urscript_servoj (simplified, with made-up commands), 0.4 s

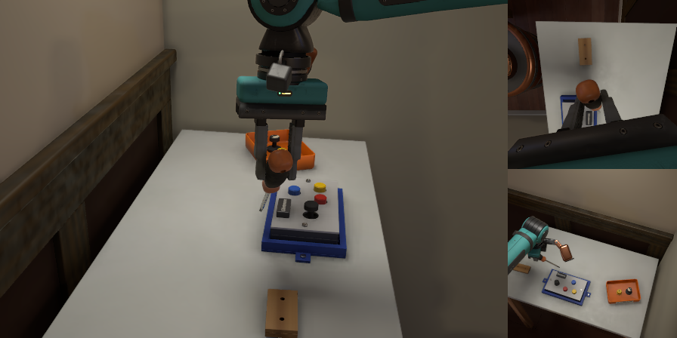R joints -7 7 93 8 80 66, 720 119 164, -3 14 -99, 87 50 4, 30. Camera 498 747 470, 34 -84 -42, -92 -39 3
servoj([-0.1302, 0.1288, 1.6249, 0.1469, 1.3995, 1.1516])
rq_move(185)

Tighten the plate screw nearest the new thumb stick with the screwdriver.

servoj([0.0156, 0.1553, 1.5618, 0.4233, 1.6207, 1.0556])
rq_move(255)
